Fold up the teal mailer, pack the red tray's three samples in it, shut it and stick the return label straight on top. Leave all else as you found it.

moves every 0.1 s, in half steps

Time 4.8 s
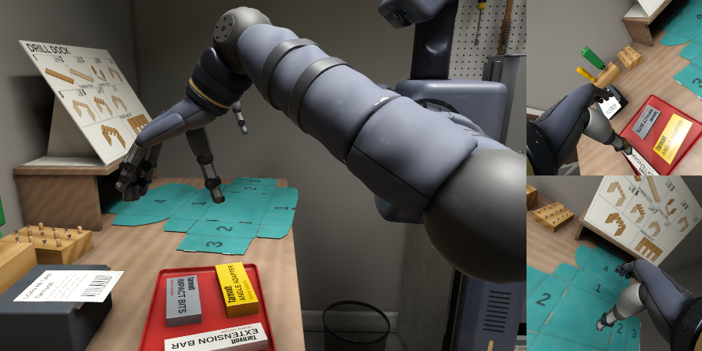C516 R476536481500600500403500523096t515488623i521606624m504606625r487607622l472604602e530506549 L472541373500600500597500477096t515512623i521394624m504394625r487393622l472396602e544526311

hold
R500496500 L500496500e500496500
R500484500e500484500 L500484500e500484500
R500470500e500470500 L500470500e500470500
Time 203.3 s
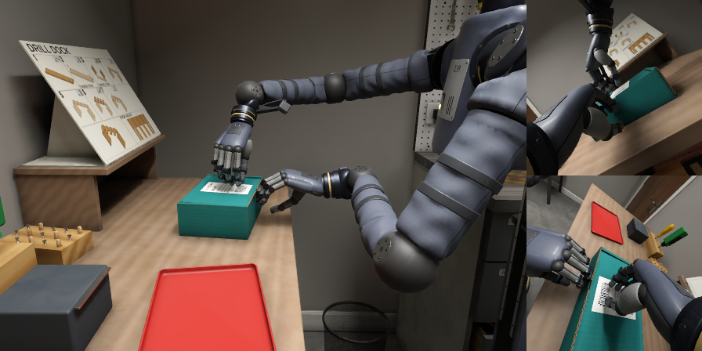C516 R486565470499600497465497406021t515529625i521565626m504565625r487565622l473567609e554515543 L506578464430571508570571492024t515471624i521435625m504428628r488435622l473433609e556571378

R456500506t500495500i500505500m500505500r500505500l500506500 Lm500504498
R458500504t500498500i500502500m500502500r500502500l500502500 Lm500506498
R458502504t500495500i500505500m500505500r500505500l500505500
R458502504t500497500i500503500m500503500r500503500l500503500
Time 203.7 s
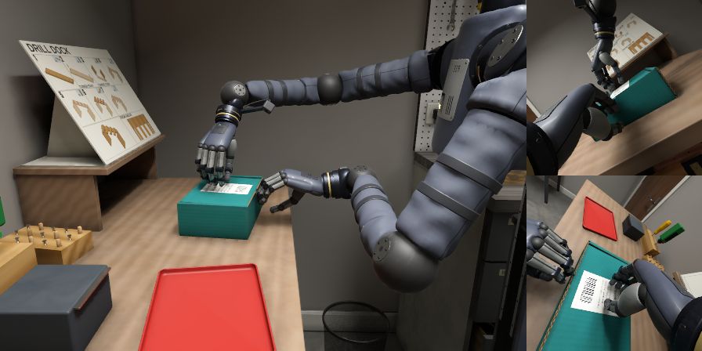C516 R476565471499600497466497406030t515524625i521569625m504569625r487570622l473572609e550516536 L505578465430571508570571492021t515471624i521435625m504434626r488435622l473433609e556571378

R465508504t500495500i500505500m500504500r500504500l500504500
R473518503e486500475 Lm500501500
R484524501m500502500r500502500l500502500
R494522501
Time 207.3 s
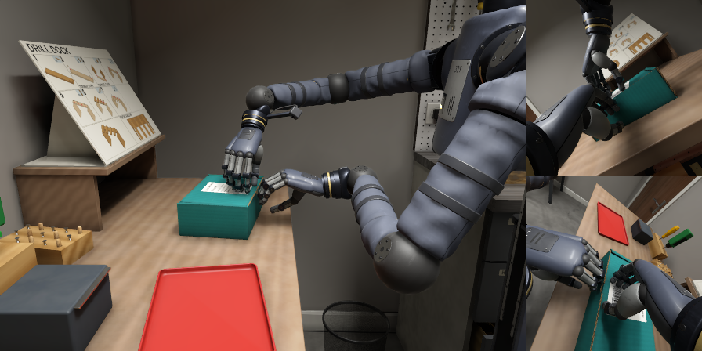C516 R493568469499600498465498406040t516519624i521574625m504574625r487575622l473576609e558516547 L506578464430571508570571492021t515471624i521435625m504435625r488435622l473433609e556571378

R501484506t500492501
R499460512t500489501i500505500m500507500r500504500l500504500 L506494502500498500500t500502500i500498500m500498500r500498500l500498500
R499444522t499498500m500504500l500503500 L518484498500496500500
R502444531t499500499i500505500m500503499r500505500l500504500 L528478498500494500500t500505500i500496500m500495500r500495500l500495500
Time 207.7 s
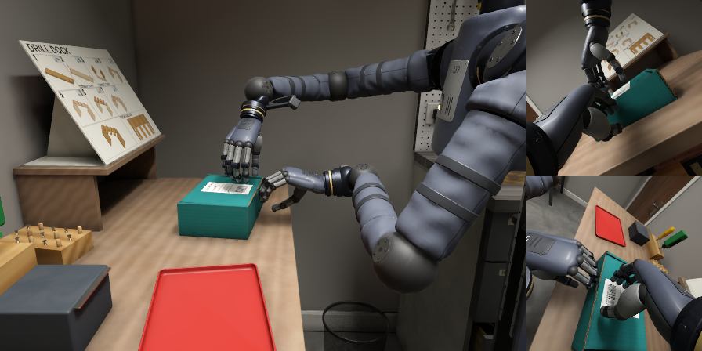C516 R493561472499600498465497406055t516510626i521578625m504580626r487578622l473581609e559513549 L507577465430571507571571493023t515472624i521434625m504434625r488434622l473432609e557572379

R501446536t499502499l500503500 L533476499500492500500
R501450540t499499499i500504500m500503500r500505500l500504500e515470521 L533474499500490500500t500505500i500495500m500495500r500495500l500495500
R501452540l500503500 L531472498500490500500e507502525
R500454537t499496500i500504500m500504500r500504500 L531472498500490500500t500505500i500495500m500496500r500496500l500496500
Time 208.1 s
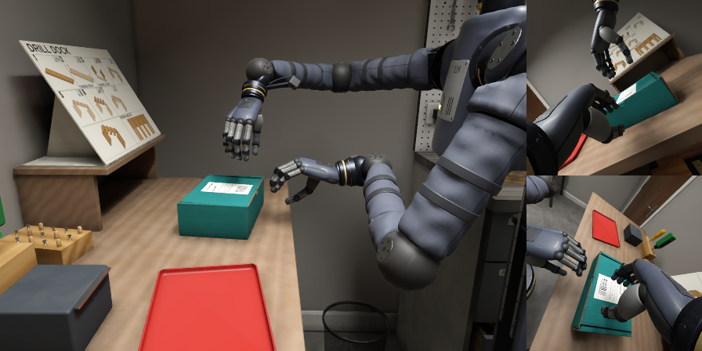C516 R493549480499600497465497406057t515511624i521583625m504583625r487584622l472586609e562507553 L514571464429571502571571498034t515477624i521429625m504428626r488428622l473426609e559573384

R500458534l500502500 L530476499500492500500
R500466527i500503500m500503500r500502500 L526482499500494500500m500497500r500497500l500497500e528512520
R499476519t500499500l500502500 L516488499i500499500e531514512
R500486510r500501500 L508492499500498500500e524510508
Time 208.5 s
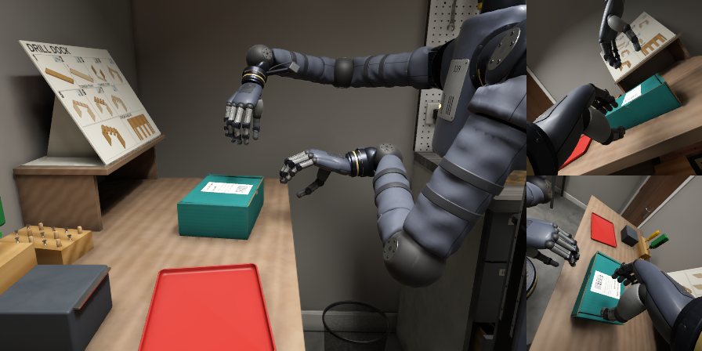C516 R493542486499600497466497406064t515508625i521586625m504587625r487586622l472588609e564504555 L520567464430571499571570501041t515481624i521425625m504425626r488424622l473422609e564575388

R499494504 Le521508505
hold
R500500500
hold
hold
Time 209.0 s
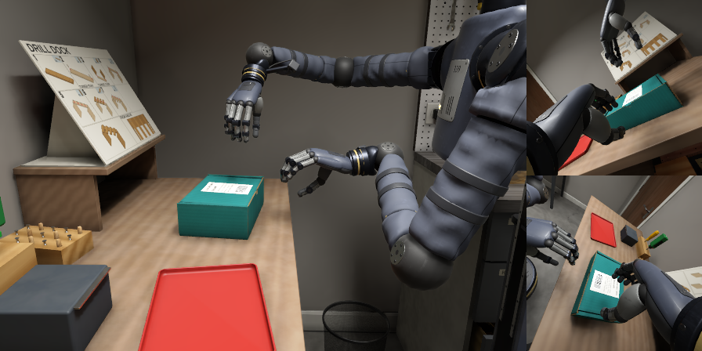C516 R493541487499600497465497406064t515508624i521587625m504587625r487587622l472589609e564503556 L520566464430571498571570502041t515481624i521425625m504425626r488424622l473422609e567576388

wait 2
L503498500
hold
L501500498
hold
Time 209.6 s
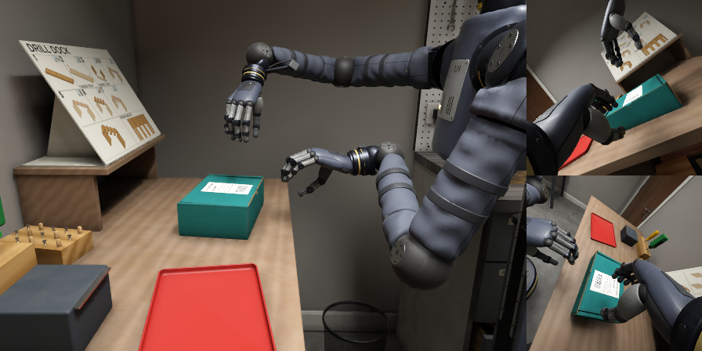C516 R493541487499600497465497406064t515508624i521587625m504587625r487587622l472589609e564503556 L520566463429571498571571502041t515481624i521425625m504425626r488424622l473422609e567576388

hold
hold
hold
hold
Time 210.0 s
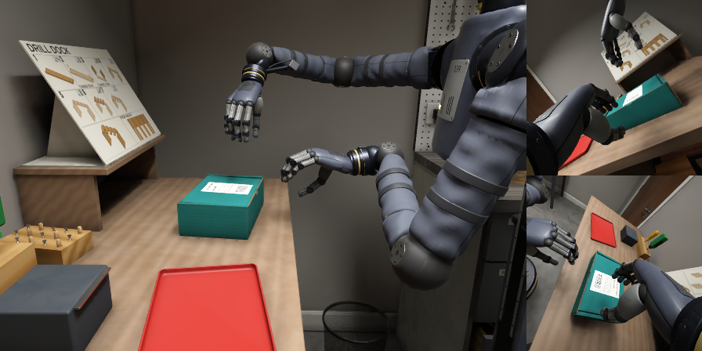C516 R493541487499600497465497406064t515508624i521587625m504587625r487587622l472589609e564503556 L520566463430571498571570502041t515481624i521425625m504425626r488424622l473422609e567576388

hold
hold
hold
hold
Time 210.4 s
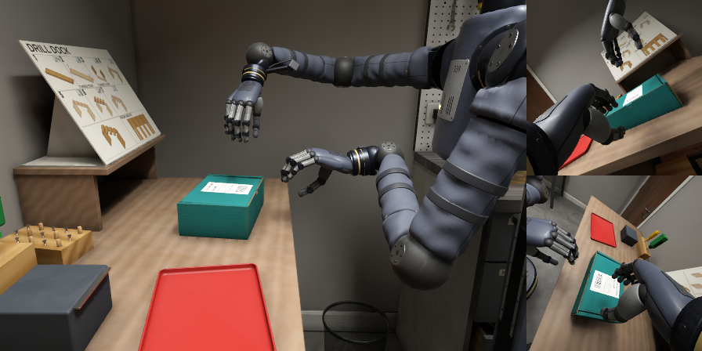C516 R493541487499600497465497406064t515508624i521587625m504587625r487587622l472589609e564503556 L520566463430571498571570502041t515481624i521425625m504425626r488424622l473422609e567576388

done
